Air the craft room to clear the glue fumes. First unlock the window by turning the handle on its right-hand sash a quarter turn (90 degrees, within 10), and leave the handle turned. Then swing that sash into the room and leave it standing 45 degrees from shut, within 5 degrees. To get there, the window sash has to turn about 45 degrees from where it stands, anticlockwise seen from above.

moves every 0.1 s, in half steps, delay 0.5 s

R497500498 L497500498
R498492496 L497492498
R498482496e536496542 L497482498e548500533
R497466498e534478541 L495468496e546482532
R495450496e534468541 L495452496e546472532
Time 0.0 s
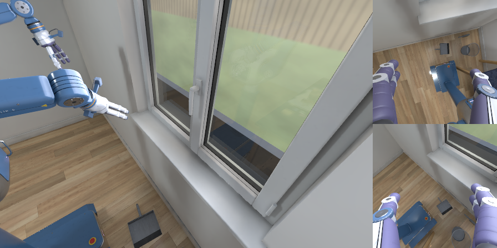C540 R427598381492575565599513497126t500425646i512574647m488574647e361552291 L348584460527596499537489408126t500575645i512426647m488426647e271550404

R494444495e533468542 L494446495e550474533
R496446495e535470544 L495448496e552476534
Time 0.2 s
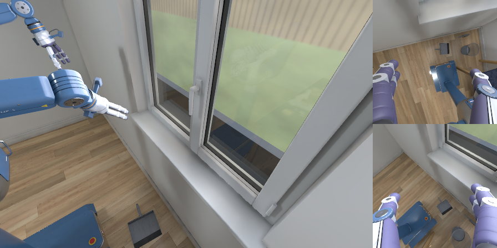C540 R427598381492575565599514496126t500425646i512574647m488574647e361552291 L348583460527596499537489408126t500575645i512426647m488426647e271550404

R498454496e536472542 L497456498e549476534
R498460496e536472542 L497460498e548476533
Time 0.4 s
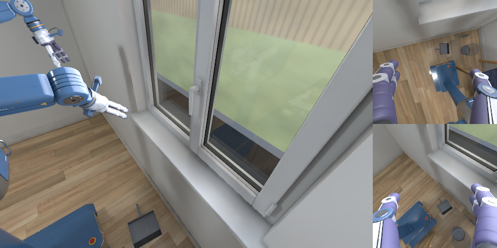C540 R427596381492575565599514496126t500425646i512574647m488574647e361551291 L349581460527596499537489408126t500575645i512426647m488426647e271549404

R498460496e536472542 L495462496e548476533
R498458496e538472543 L495460496500500500500e548476533
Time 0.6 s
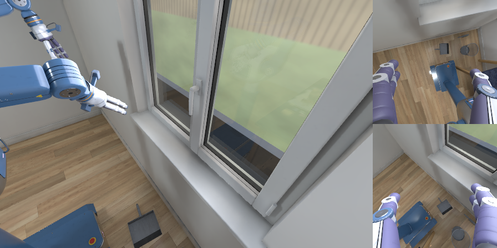C540 R426589381492575565599514496126t500425646i512574647m488574647e361545291 L348574460527596499537489408126t500575645i512426647m488426647e271543404

R495458496e538472543 L495460496e549476534
R495464496500500500500e539470542 L495466496e546474532
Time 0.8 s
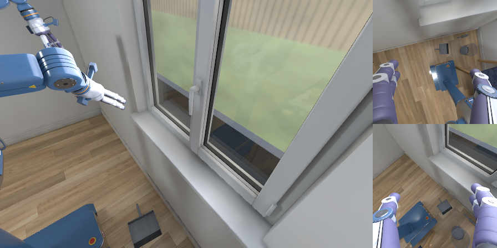C540 R426584381492575565599513496126t500425646i512574647m488574647e361540291 L348570460527596499537489408126t500575645i512426647m488426647e272538404

R496480495e539482542 L495482496e544484531
hold
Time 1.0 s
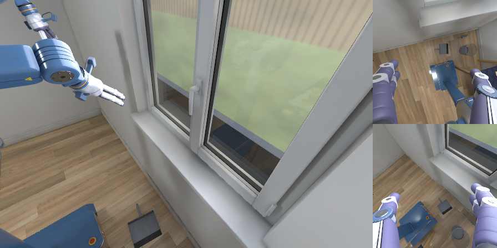C540 R427580381492575565599514496126t500425646i512574647m488574647e361536291 L348566460527596499537489408126t500575645i512426647m488426647e271534404

hold
hold
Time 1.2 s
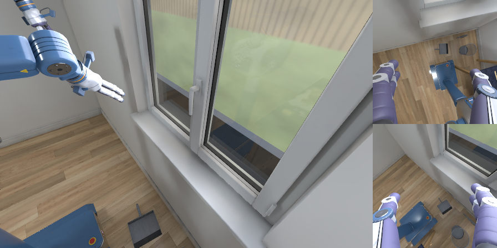C540 R427576381492575565599514496126t500425646i512574647m488574647e361532291 L348561460527596499537489408126t500575645i512426647m488426647e271530404

R497496498
Rt500502500i500498500m500498500
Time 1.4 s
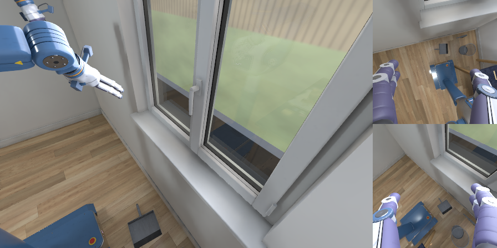C540 R427574381492575565599514497126t500425646i512574647m488574647e361528291 L348559460527596499537489408126t500575645i512426647m488426647e271526404

R508502499501506496500t500512500i500488500m500488500
R527510500500516490500
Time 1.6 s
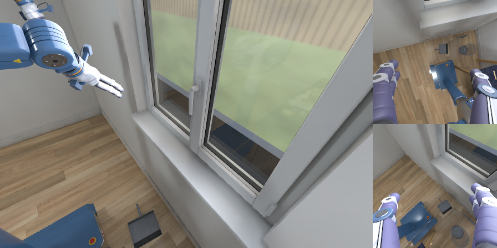C540 R427574381492575565599514497126t500425646i512574647m488574647e362528290 L348559460527596499537489408126t500575645i512426647m488426647e271525404

R549520504496528482500t500510499i500489499m500489499
R564526511489536474500t500503500i500501500m500501500
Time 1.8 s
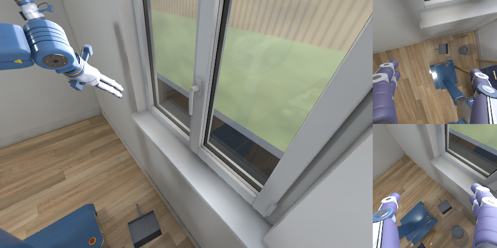C540 R427574381492575565599514497126t500425646i512574647m488574647e361528291 L348559460527596499537489408126t500575645i512426647m488426647e271525404

R570528513490538470500t500506502i500494501m500494501
R572528511492540467500t500499500i500497500m500497500
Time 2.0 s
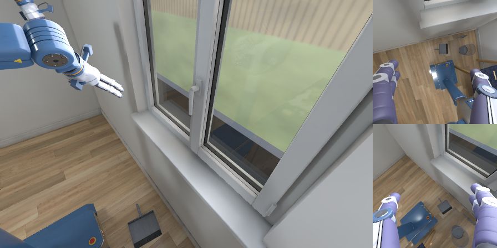C540 R427574381493575565599513495124t500429646i512570647m488570647e361528291 L348559460527596499537489408126t500575645i512426647m488426647e271525404

R569528504501540466500t500501499i500497499m500497499
R570528500510538463500t500501499i500502499m500502499
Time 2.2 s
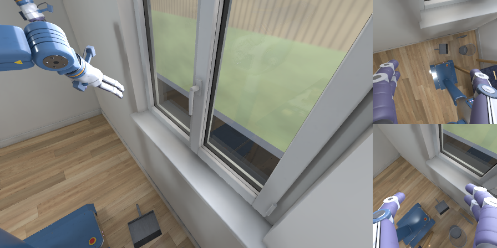C540 R433576382504576565599507486107t500437646i512561647m488561647e361528291 L348559459527596499537489408126t500575645i512426647m488426647e271525404

R564528501522532461500t500512501i500492501m500492501
R557528500528526463500t500501500i500498500m500498500
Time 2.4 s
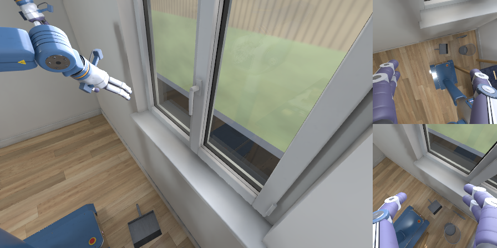C540 R441579383520578560596496473106t500438646i512562647m488562647e360527295 L348559459527596499537489408126t500575645i512426647m488426647e271525404

R542526494527520470500i500500499m500500499
R520522497525512476500i500504499m500504499
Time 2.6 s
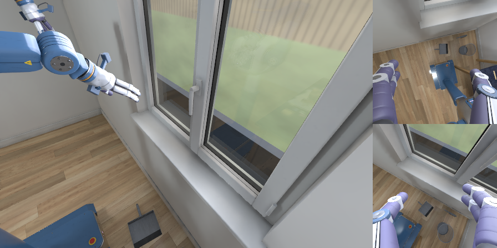C540 R447581384533576556592487463101t500439647i512558647m488558647e360527297 L348559460527596499537489408126t500575645i512426647m488426647e271525404

R517510510522512481500
R520510510519516482500
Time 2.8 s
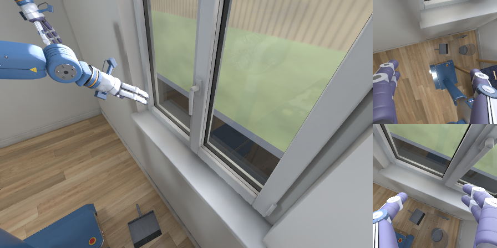C540 R456585385553565555583476449099t500442646i512558647m488558647e360527299 L348559460527596499537489408126t500575645i512426647m488426647e271525404

R526514512524520481500
R538518519530524477500
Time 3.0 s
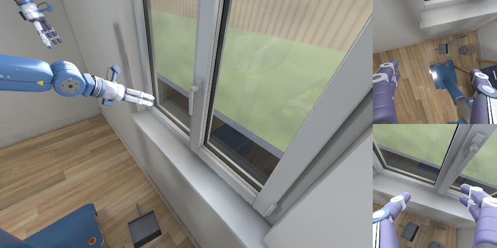C540 R462588385563553557576473441095t500443646i512555647m488555647e362528299 L348559460527596499537489408126t500575645i512426647m488426647e271525404

R544522521530532480500
R547520520528540483500
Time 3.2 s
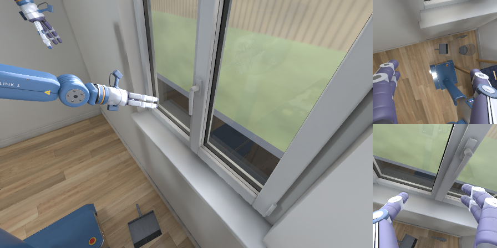C540 R465589388568543559572473436100t500441646i512558646m488558646e364529302 L349559459527596499537489408126t500575645i512426647m488426647e271525404

R540516517526546489500
R529512514522548494500
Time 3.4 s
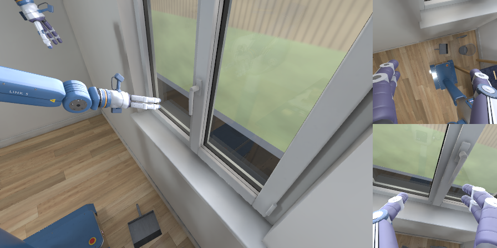C540 R468590389575534557565474429100t500441646i512558646m488558646e366530306 L348559460527596499537489408126t500575645i512426647m488426647e271525404

R521510516521550498500
R515508516522548501500
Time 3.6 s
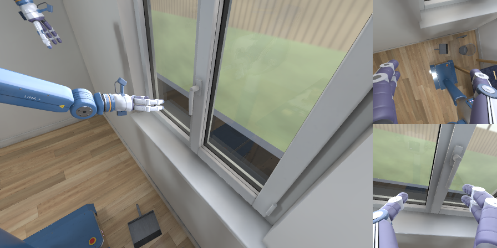C540 R473593391583523551556478420100t500441646i512558646m488558646e368533315 L348559459527596499537489408126t500575645i512426647m488426647e271525404

R509508514518540499500
R506506509512530497500
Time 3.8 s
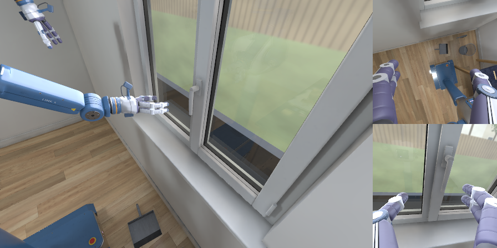C540 R477594393589516543545482413100t500441646i512558646m488558646e369535320 L349559460526596499537489408126t500575645i512426647m488426647e271525404

R503504502507518498500
hold
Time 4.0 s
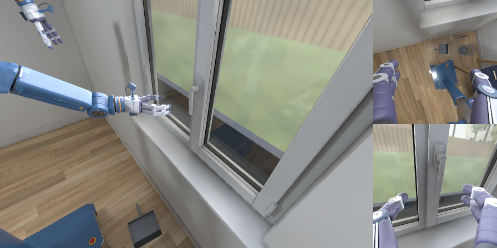C540 R481596395597512523525490404100t500441646i512558646m488558646e368542335 L348559460527596499537489408126t500575645i512426647m488426647e271525404

hold
hold
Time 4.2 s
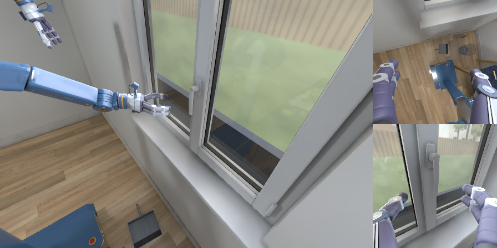C540 R483597396599510509510497401100t500441646i512558646m488558646e368547342 L348559460527596499537489408126t500575645i512426647m488426647e271525404

hold
hold
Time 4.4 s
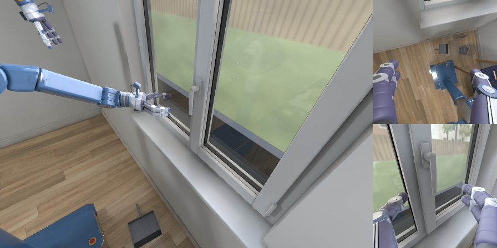C540 R484598397600509502502500400100t500441646i512558646m488558646e369550345 L349559460527596499537489408126t500575645i512426647m488426647e271525404

hold
R494496498
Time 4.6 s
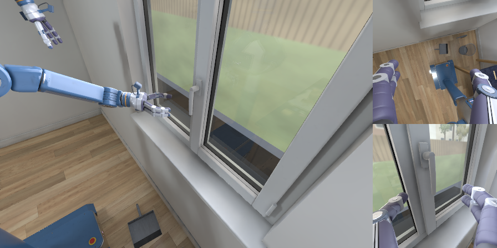C540 R484598397600509502502500400100t500441646i512558646m488558646e369550346 L348559460527596499537489408126t500575645i512426647m488426647e271525404

hold
hold
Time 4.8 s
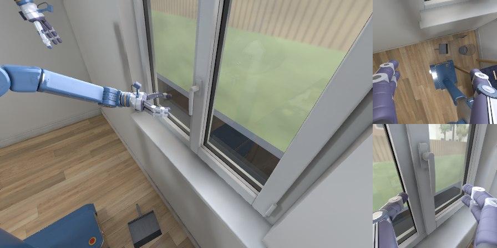C540 R484597397600509502502500400100t500441646i512558646m488558646e369550345 L348559459527596499537489408126t500575645i512426647m488426647e271525404

hold
hold
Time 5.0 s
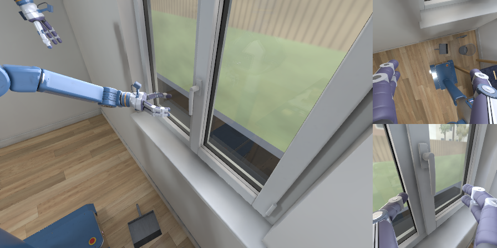C540 R484597397600509502502500400100t500441646i512558646m488558646e369550345 L348559460527596499537489408126t500575645i512426647m488426647e271525404

R511506498t500511500i500490500m500490500
R531514498500498500500t500514500i500487500m500487500
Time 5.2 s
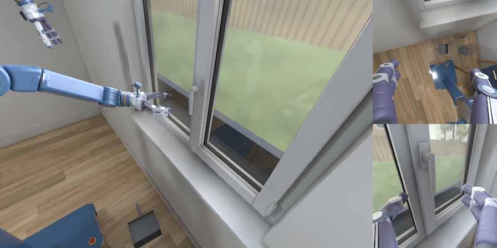C540 R484597397600509502502500400100t500441646i512558646m488558646e368550345 L348559460527596499537489408126t500575645i512426647m488426647e271525404

R552520497i500487500m500487500
R562520497i500487500m500487500
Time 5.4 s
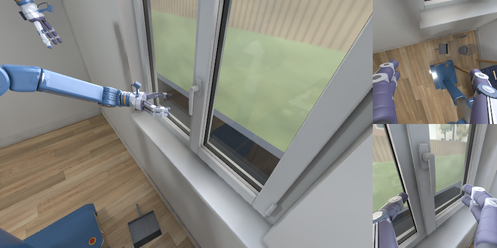C540 R483597397600509502502500400100t500441646i512558646m488558646e368550345 L348559460527596499537489408126t500575645i512426647m488426647e271525404

R565522494500500500500i500487500m500487500
R563520492t500503499i500488500m500488500
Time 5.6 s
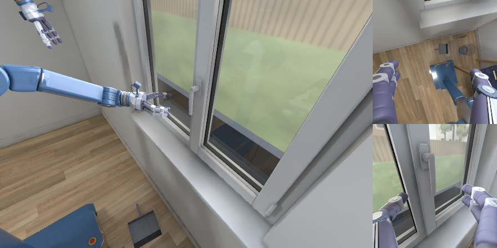C540 R484597397600509502502500400097t500443646i512556646m488556646e369550345 L348559460527596499537489408126t500575645i512426647m488426647e271525404

R553516490500500500500t500506499i500488500m500488500
R541514486499500502500t500509500i500488500m500488500
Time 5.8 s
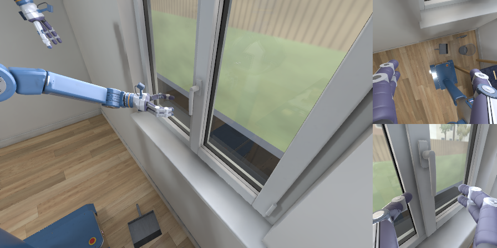C540 R490600397600509502502500400077t500453646i512547646m488547646e375554345 L348559460527596499537489408126t500575645i512426647m488426647e271525404

R532510481t500512500i500488500m500488500
R528508476499500502500t500512500i500488500m500488500
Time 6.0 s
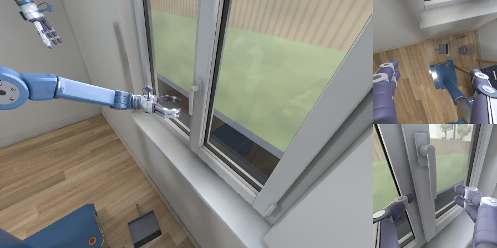C540 R496601397600510502502500400071t500454646i512542646m488542646e378556345 L348559460527596499537489408126t500575645i512426647m488426647e271525404

R520512473t500512500i500488500m500488500
R515516474t500512500i500495500m500495500
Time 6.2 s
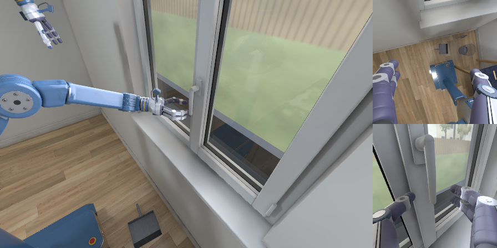C540 R503604397599510502502500400062t500456645i512535646m488535646e383562344 L349559460527596499537489408126t500575645i512426647m488426647e271525404

R506514475492500497500t500511500i500495500m500495500
R502514474486500495500t500512500i500497500m500497500
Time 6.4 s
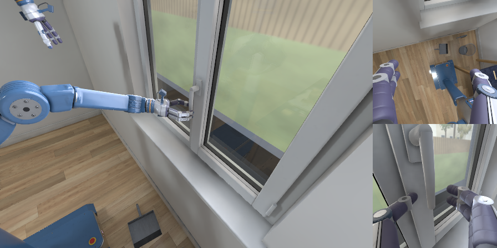C540 R509605396599510502502500400046t500463645i512526646m488526646e389568343 L348559460527596499537489408126t500575645i512426647m488426647e271525404

R503512470482500491500t500504498i500495498m500495498
R508510463477500488500t500511495i500489496m500489496
